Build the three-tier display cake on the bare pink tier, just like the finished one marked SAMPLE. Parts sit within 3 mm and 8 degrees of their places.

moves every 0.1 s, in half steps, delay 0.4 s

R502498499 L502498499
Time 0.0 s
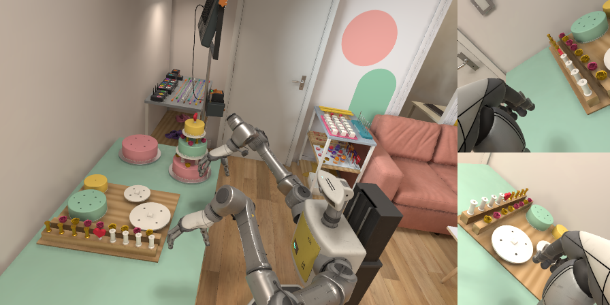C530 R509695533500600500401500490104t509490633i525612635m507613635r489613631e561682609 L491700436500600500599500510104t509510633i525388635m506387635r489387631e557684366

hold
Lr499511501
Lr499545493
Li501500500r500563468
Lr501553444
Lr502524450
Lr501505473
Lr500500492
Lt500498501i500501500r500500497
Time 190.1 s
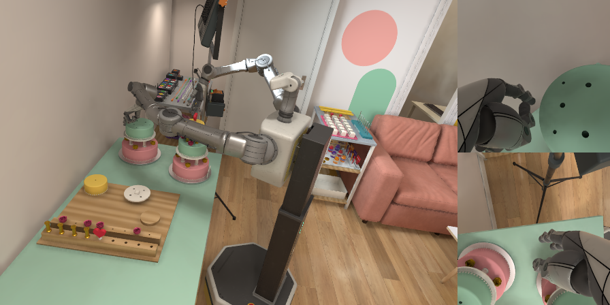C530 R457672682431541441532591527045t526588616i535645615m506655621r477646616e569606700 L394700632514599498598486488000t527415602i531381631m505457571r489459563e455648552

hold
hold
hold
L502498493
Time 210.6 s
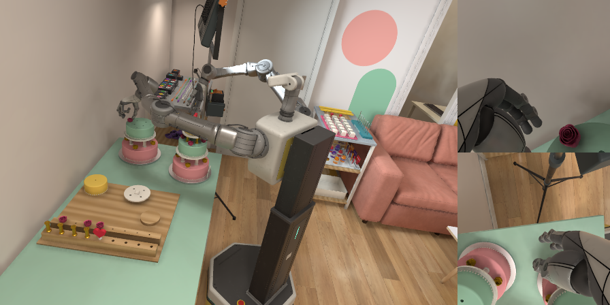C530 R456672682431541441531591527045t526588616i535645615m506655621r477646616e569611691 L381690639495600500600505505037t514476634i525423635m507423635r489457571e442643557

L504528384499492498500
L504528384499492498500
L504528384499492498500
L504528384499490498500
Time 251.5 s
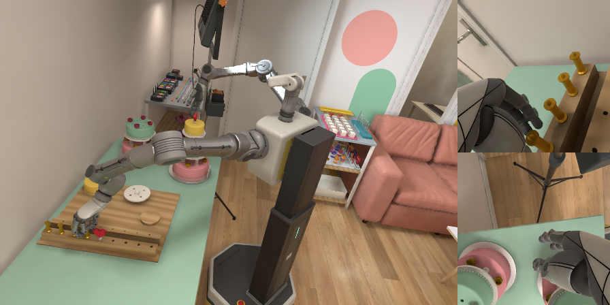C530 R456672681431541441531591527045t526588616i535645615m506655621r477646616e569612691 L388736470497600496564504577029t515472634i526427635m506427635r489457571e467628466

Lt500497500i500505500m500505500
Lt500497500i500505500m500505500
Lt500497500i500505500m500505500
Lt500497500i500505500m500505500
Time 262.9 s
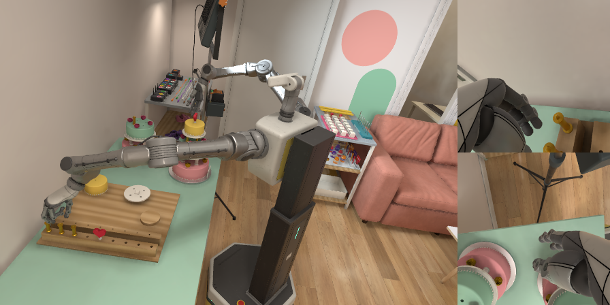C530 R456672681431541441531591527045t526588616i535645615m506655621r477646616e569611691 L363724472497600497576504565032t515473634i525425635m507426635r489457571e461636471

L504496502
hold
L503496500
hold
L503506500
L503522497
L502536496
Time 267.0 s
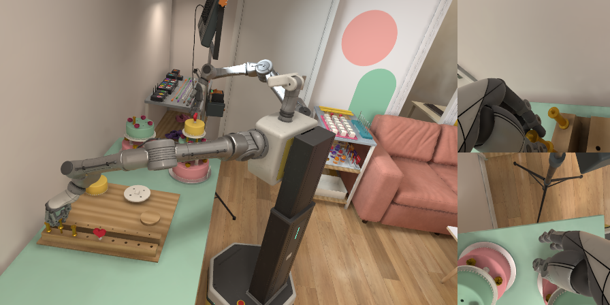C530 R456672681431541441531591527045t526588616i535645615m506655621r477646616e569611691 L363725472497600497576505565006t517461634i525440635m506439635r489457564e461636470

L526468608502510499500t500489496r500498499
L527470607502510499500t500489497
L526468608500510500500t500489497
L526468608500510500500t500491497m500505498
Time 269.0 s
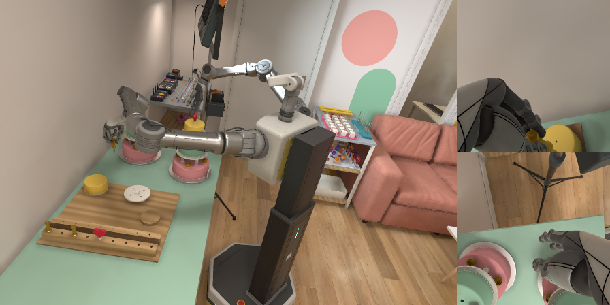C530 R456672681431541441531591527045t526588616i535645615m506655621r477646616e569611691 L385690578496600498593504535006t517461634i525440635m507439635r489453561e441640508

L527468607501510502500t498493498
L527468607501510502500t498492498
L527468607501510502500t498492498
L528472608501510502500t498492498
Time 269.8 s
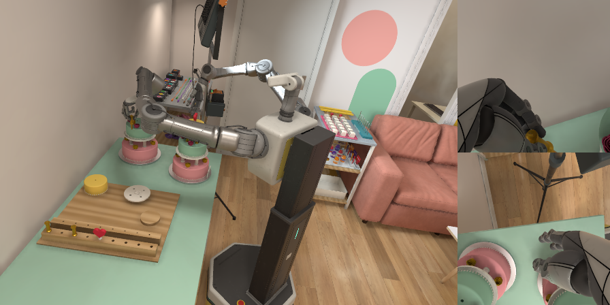C530 R456672682431541441531591527045t526588616i535645615m506655621r477646616e569611691 L394677623496600499597504522006t517461634i525440635m507439635r489453561e440637546

L526510602501510502500t498489497m499506498
L522522578501508502500t498490496i499505498
L512536544t498490497e521532548
L503532513t498490497m500506497e508530519
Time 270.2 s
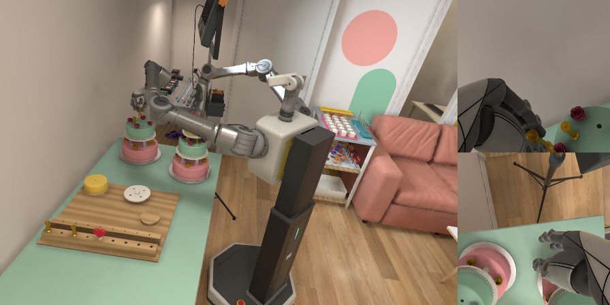C530 R456672682431541441531591527045t526588616i535645615m506655621r477646616e569611691 L399675646496600499599504515005t517461634i525440635m507439635r489453561e446636567

L500520497t498489496
Lt497493498i500502499m500504498
Lt497493498
Lt497493498
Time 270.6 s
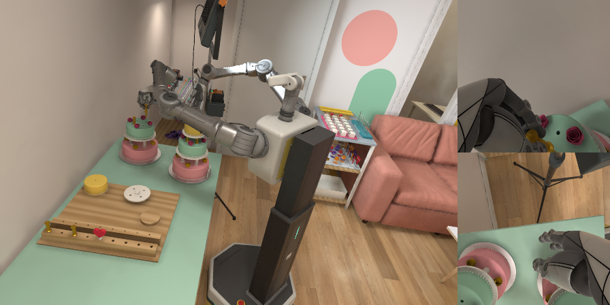C530 R456672682431541441531591527045t526588616i535645615m506655621r477646616e569611691 L403681661496600499599504510005t517461634i525440635m506440635r489453561e450640577

Lt497493497
Lt497493497
L502498496t497493498
Lt497493498
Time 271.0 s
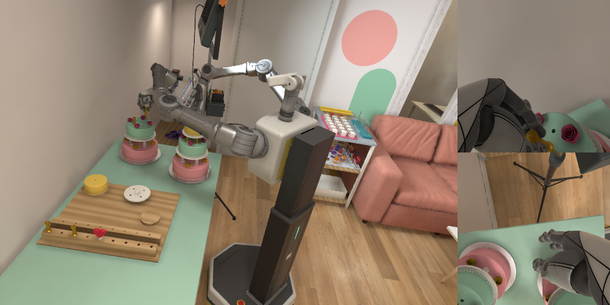C530 R456672682431541441531591527045t526588616i535645615m506655621r477646616e569611691 L403682660496600499599504510006t517462634i525440635m507439635r489453561e450640577

Lt497493498
Lt497493498
Lt497493498
L503500497t497493498
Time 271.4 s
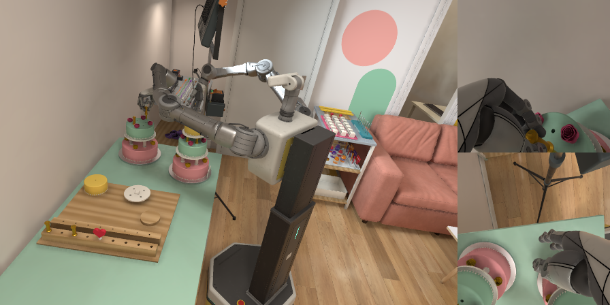C530 R456672682431541441531591527045t526588616i535645615m506655621r477646616e569611691 L403682660496600499599504510006t517462634i525440635m507440635r489453561e450640576

L502508496t497493498
L503518495t497493498
L503526495t497493498
L502530496t497493498
L502530499t497493498
L503530500t497493498
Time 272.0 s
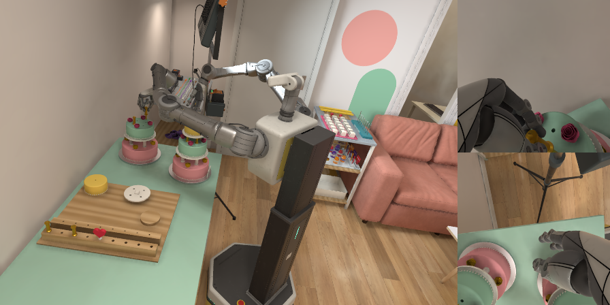C530 R456672682431541441531591527045t526588616i535645615m506655621r477646616e569611691 L403683660496600499599505510006t517462634i525440635m507440635r489453561e449641576

L503532500t497493498
L502528499t497494499m500503499
L503516497t499498500i500501500m500501500
Lt500501500i500499500m500499500
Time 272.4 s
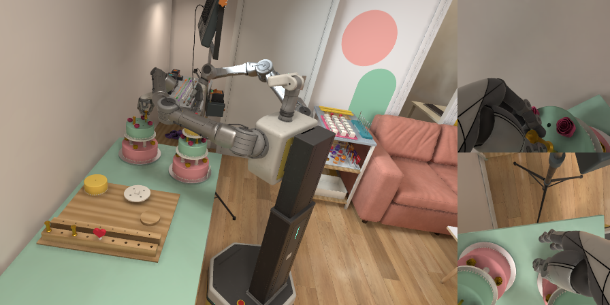C530 R456672682431541441531591527045t526588616i535645615m506655621r477646616e569611691 L403690660496600499599504510006t517462634i525440635m507440635r489453561e449644576

L503500497
Li500499500m500499500
Lt500501500i500498500m500499500
Lt500503500i500496500m500497500
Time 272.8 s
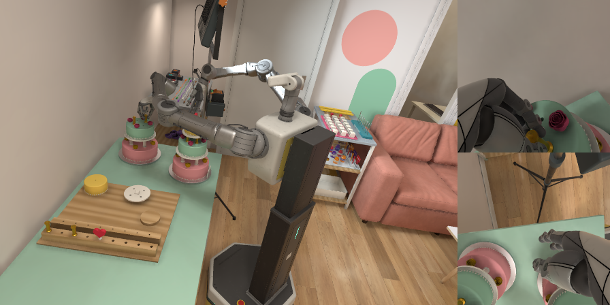C530 R456672682431541441531591527045t526588616i535645615m506655621r477646616e569611691 L403695660495600499599505510006t516462634i526440635m507439635r489453561e449646576

Lt499508500i500492501m500491500r500501503
Lt499508500i500490501m500490500r500501506
Lr500501506
Li500496500r500501506
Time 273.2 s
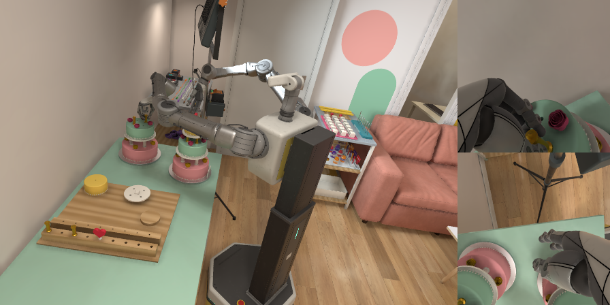C530 R456672682431541441531591527045t526588616i535645615m506655621r477646616e569611691 L403695660496600499599504510010t516464634i526438635m507438635r489453561e449646576

Lr500502505
L503494497i500499500
L503474497r500501502
L501450489t500501500i500498500m500498500
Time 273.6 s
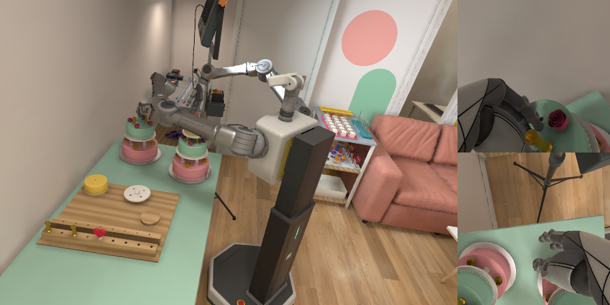C530 R456672682431541441531591527045t526588616i535645615m506655621r477646616e569611691 L403695660496600499599504510028t515471634i526428636m507428635r489455566e449646576

L497434461
L493436431t500501500
L488460402500498500500
L485486386e466506401
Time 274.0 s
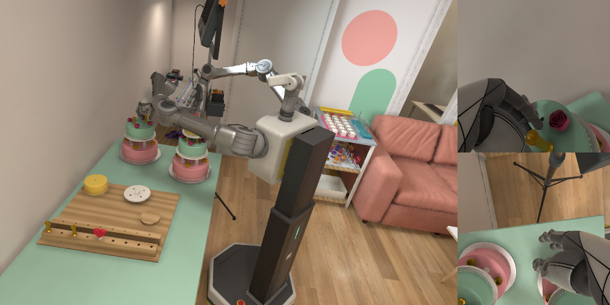C530 R456672682431541441531591527045t526588616i535645615m506655621r477646616e569611691 L403692660496600499599504510029t515472634i526427636m507427635r489457571e448644575

L483508380499496498500
L484516382
L485522383500496497500
L485524383499496498500
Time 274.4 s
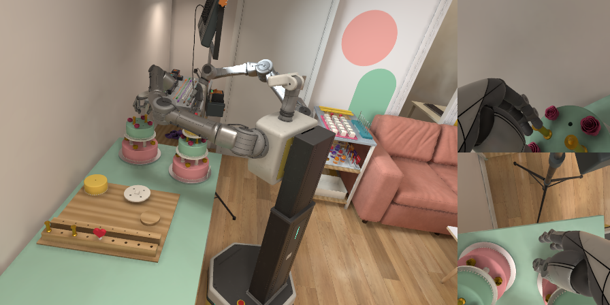C530 R456672682431541441531591527045t526588616i535645615m506655621r477646616e569611691 L401682645495600500599505511032t515473634i526425636m507425635r489457571e442640557

L486526385499496498500
L486524385499496498500
L486526385
L486524385500496500500
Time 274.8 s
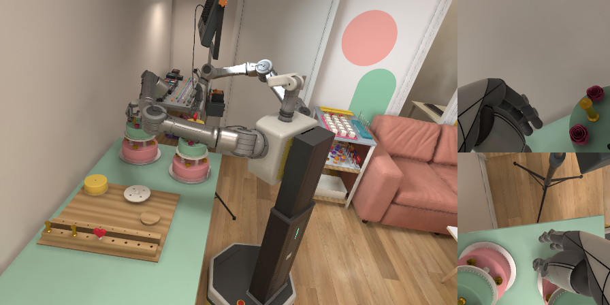C530 R456672682431541441531591527045t526588616i535645615m506655621r477646616e569611691 L397686621495600500599505513032t515473634i526425636m507425635r489457571e438642534

L486524388
L485524386499496498500
L488524386
L488524386500496500500
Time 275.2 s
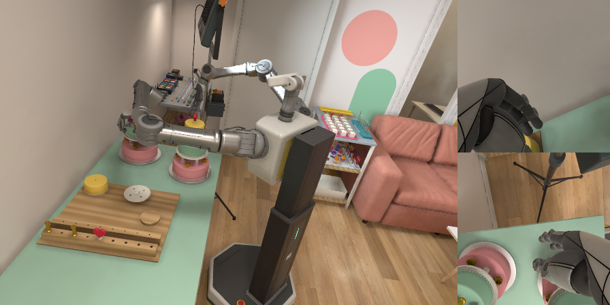C530 R456672681431541441531591527045t526588616i535645615m506655621r477646616e569611691 L394691597496600500599505515032t515473634i526425636m507425635r489457571e440642512

L486524385
L485524386500496500500
L486524388
L486524388
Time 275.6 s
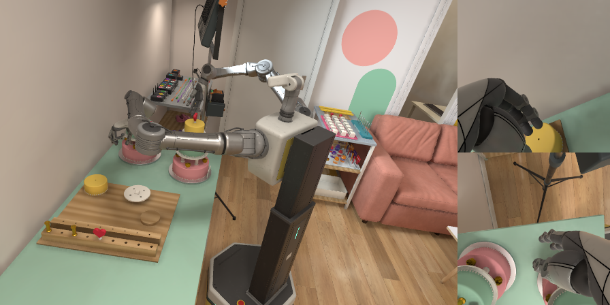C530 R456672681431541441531591527045t526588616i535645615m506655621r477646616e569611691 L390697574496600499598504517032t515473634i526425636m507425635r489457571e447639493

L486522385500498500500
L488522386500496500500
L488524386500496500500
L486524388500496500500
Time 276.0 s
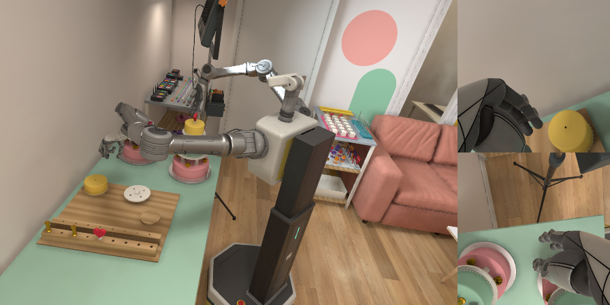C530 R456672681431541441531591527045t526588616i535645615m506655621r477646616e569611691 L387703550496600500598504519032t515473634i526425636m507425635r489457571e456633478

L485524386500496500500
L485522386498496501500
L486524385498496501500
L488524386
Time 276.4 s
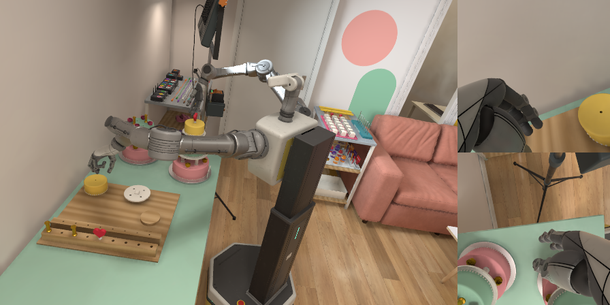C530 R456672681431541441531591527045t526588616i535645615m506655621r477646616e569612691 L384708527496600500598504522032t515473634i526425636m507425635r489457571e465625469

L486524388500498500500
L486522388500496500500
L486524390
L487526398
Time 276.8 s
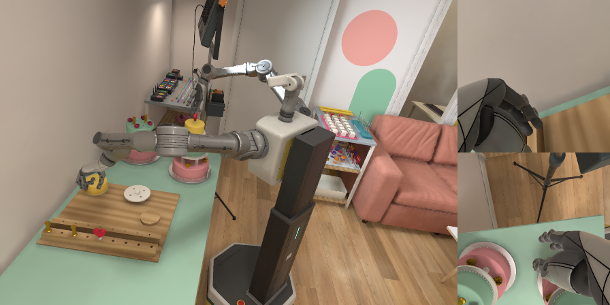C530 R456672681431541441531591527045t526588616i535645615m506655621r477646616e569612691 L380714503496600499597504524032t515473634i526425636m507425635r489457571e471621466

L491528422500498503500
L497528448
L501518476
hold
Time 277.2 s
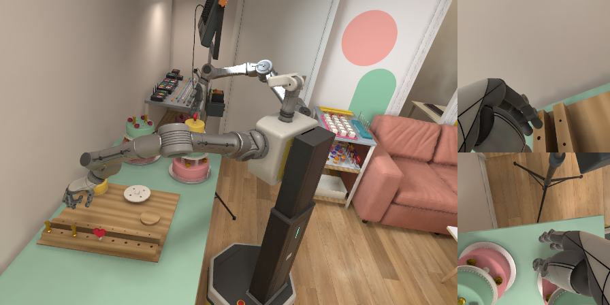C530 R456672681431541441531591527045t526588616i535645615m506655621r477646616e569612691 L377719480497600499597504526032t515473634i526425636m507425635r489457571e472621464

hold
hold
hold
hold
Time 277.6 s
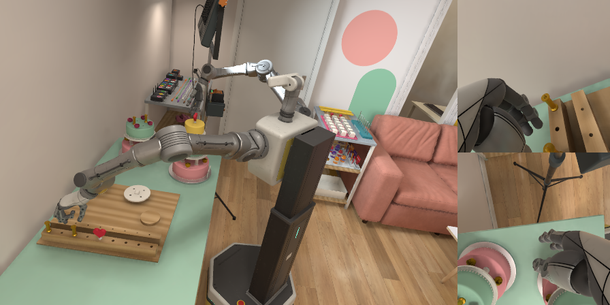C530 R456672681431541441531591527045t526588616i535645615m506655621r477646616e569612691 L375724471496600499596504526032t515473634i526425636m507425635r489457571e471623464

L503496503
hold
hold
hold
L504514499
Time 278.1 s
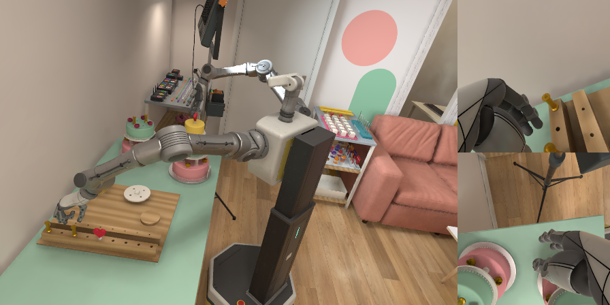C530 R456672681431541441531591527045t526588616i535645615m506655621r477646616e569612691 L376724471496600499596505527032t515473634i526425636m507425635r489457571e471623464

L503532497
L503542497
L503538500
L503534500
L504530502
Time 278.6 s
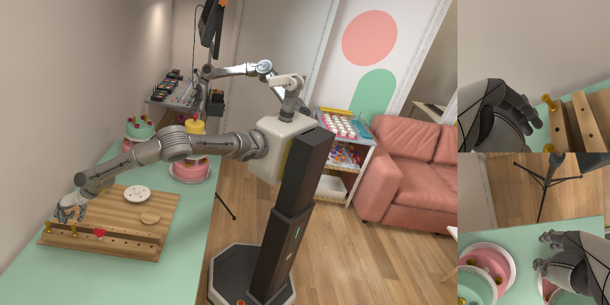C530 R456672681431541441531591527045t526588616i535645615m506655621r477646616e569612691 L376726471496600499596505526032t515473634i526425636m507425635r489457571e470624465

L504518499
hold
L503498500
Lt500498500i500502500m500501500
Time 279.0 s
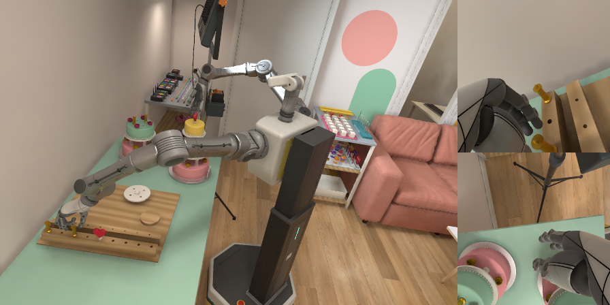C530 R456672681431541441531591527045t526588616i535645615m506655621r477646616e569612691 L376734471496600499596504527032t515473634i526425636m507425635r489457571e467629465

Lt501495500i500505500m500505500
Li500505500
Lt501495500i500506500m500505500
Lt501496500i500506500m500505500
Lt501496500i500506500m500505500
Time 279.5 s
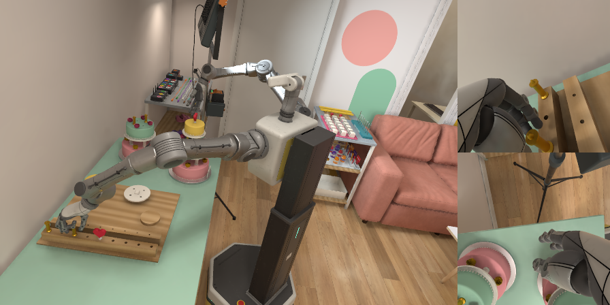C530 R456672681431541441531591527045t526588616i535645615m506655621r477646616e569612691 L376736471496600499596505527030t515472634i526426636m507426635r489457571e467630465

Lt501496500i500506500m500505500
Lt501496500i500506500m500505500
Lt501496500i500506500m500505500
Lt501496500i500506499m500505500
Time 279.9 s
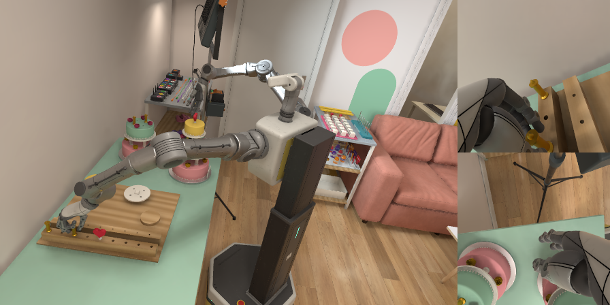C530 R456672681431541441531591527045t526588616i535645615m506655621r477646616e569612691 L376736471496600499596505527017t516466634i526434636m507433635r489457571e467630465

Lt500501500i500501499m500505500
Lt500496499i499503499m500501499
Lt501490497i498505499m500502498r500500498
Lt501488497i499505499m500502498r500500497
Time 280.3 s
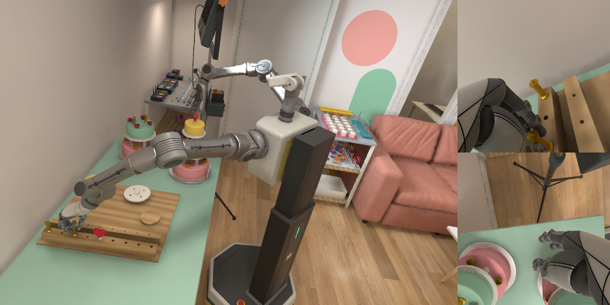C530 R456672681431541441531591527045t526588616i535645615m506655621r477646616e569612691 L376736471496600499596505527008t516463635i526440636m507438636r489457571e467630465

L503494500t501490497r500500497
L503474500t501490497i499507497m500504498r500500497
L503452500t501490497r500500497
L505434503t501490497m500505498r500500497
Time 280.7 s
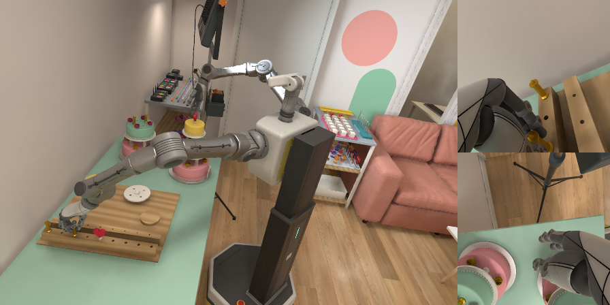C530 R456672681431541441531591527045t526588616i535645615m506655621r477646616e569612691 L376736471496600499596505527006t516462634i526441636m507439635r489457570e467630465

L504428512
L507426541500504500500t501489497r500499497
L508430573502510499500t501489497m499505498
L511444596500514500500t501488496i498506498r500499497
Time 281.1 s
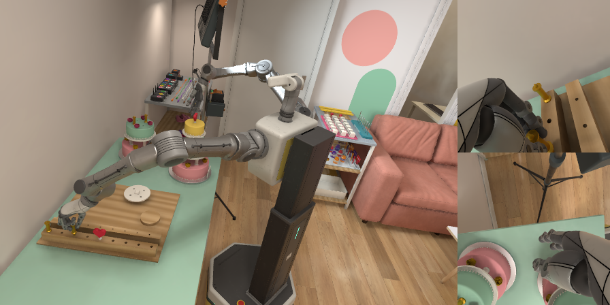C530 R456672681431541441531591527045t526588616i535645615m506655621r477646616e569612691 L376730471496600499596505527005t517462634i527442636m507439635r490457566e469625465

L512456606500514500500t501487496r500499498
L511464612500514500500t501487496i497507498m500506498
L511464612502514499500t501487495m500506497r499499499
L513464611502516499500t501487496i498508497r499498499
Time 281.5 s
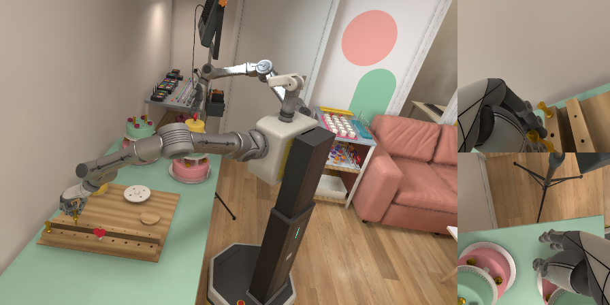C530 R456672681431541441531591527045t526588616i535645615m506655621r477646616e569612691 L376716481495600499597505522005t517461634i527442636m507440635r489456563e473618465

L511464609500516500500t501487496
L511464612500514500500t501487496
L512464614500514500500t501487496
L513464611500516500500t501487496
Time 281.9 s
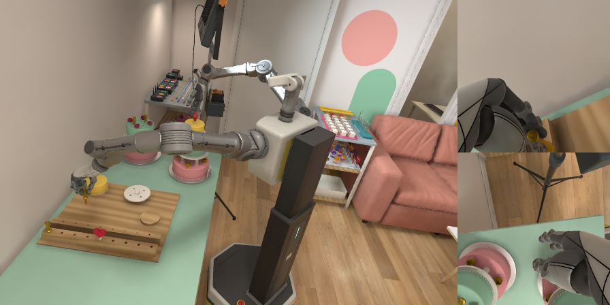C530 R456672681431541441531591527045t526588616i535645615m506655621r477646616e569612691 L378709504495600500599505512005t517461634i526441636m507440635r489454561e471619466

L513464611500516500500t501486496e460536530
L513464611502514499500t501486496e456534538
L511464612502514499500t501486496
L511464612500516500500t501487496
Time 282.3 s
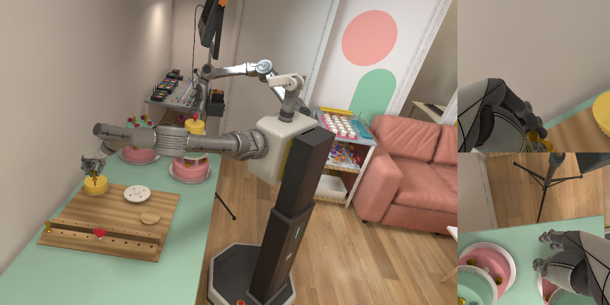C530 R456672681431541441531591527045t526588616i535645615m506655621r477646616e569612691 L380702527495600500600505502004t517461634i526442636m507440635r488453560e466625469

L513464611501516502500t501487496
L513464611501514502500t501487495
L513464611500514500500t501487495
L513464611500516500500t501487496
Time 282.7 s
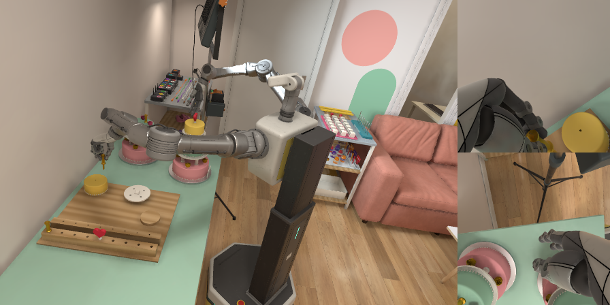C530 R456672681431541441531591527045t526588616i535645615m506655621r477646616e569611691 L381695550496600500600504491004t517461635i527442636m507440635r488453560e457631477

L511464609501516502500t501487496
L513464611501514502500t501487496
L513464611500514500500t501486496
L513464611500514500500t501486496
